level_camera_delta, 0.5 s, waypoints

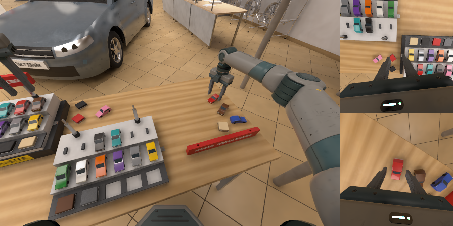R 288 556 649, 0 100 0, 61 0 -79, 70. L -521 292 371, 0 100 0, -89 0 -46, 42. Base. Head 0 48. Camera 595, 0 75 67, 100 0 0

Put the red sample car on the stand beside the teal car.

R499522500500500500500 L500500500 B500500500 E499500
